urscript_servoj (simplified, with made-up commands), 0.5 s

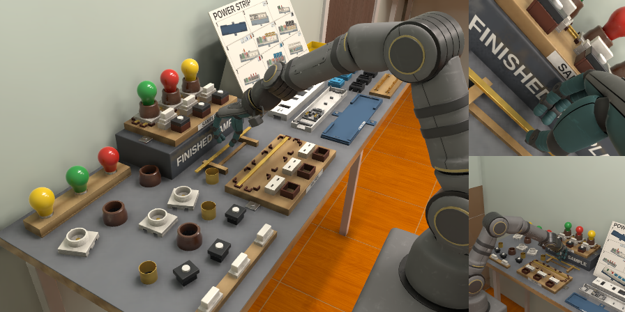R joints 13 23 -5 101 48 19 -58, 578 -110 40, 12 0 -99, 99 0 12, 16, tips 13 25 105, 21 54 105, 6 54 106. Torso joints 411. Base. Camera 92 645 578, 44 -71 -54, -85 -52 0
servoj([0.2325, 0.3979, -0.0857, 1.7700, 0.8337, 0.3260, -1.0103])
rq_move(204)
set_thumb([0.013, 0.025, 0.105])
set_index([0.021, 0.054, 0.105])
set_middle([0.006, 0.054, 0.106])
set_torso([0.411])
set_base([0.000, 0.000, 0.0000])

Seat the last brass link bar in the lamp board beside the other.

servoj([0.2750, 0.4385, -0.0316, 1.7705, 0.8870, 0.2845, -1.0785])
rq_move(231)
set_thumb([0.013, 0.030, 0.105])
set_index([0.020, 0.050, 0.105])
set_middle([0.006, 0.048, 0.106])
set_base([0.000, 0.000, -0.0002])
